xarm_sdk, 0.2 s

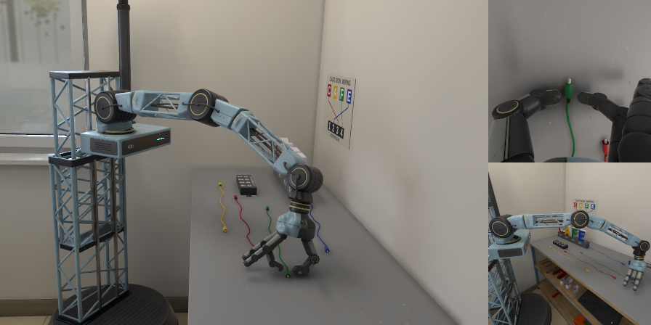R 952 -317 11, -4 -30 -95, -91 -39 15, 25, tips 0 -26 157, 30 121 160, 0 23 160, -30 125 157. Base. Camera 1334 -1477 630, -41 88 -24, 90 43 4
arm.set_servo_cartesian([951.9, -317.2, 11.5, 170.8, -14.7, -64.3])
arm.set_gripper_position(141)
arm.move_thumb(0.0, -25.7, 157.5)
arm.move_index(30.3, 121.1, 160.3)
arm.move_middle(0.0, 22.9, 159.9)
arm.move_ring(-30.3, 124.7, 156.9)
base.move(0.0, 0.0, 0.0)

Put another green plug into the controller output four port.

arm.set_servo_cartesian([946.0, -302.2, 28.8, 170.9, -14.4, -64.3])
arm.move_thumb(0.0, -25.6, 157.5)
arm.move_index(30.3, 124.4, 156.8)
arm.move_middle(0.0, 22.5, 159.8)
arm.move_ring(-30.3, 125.0, 156.7)
base.move(0.1, 0.0, 0.0)
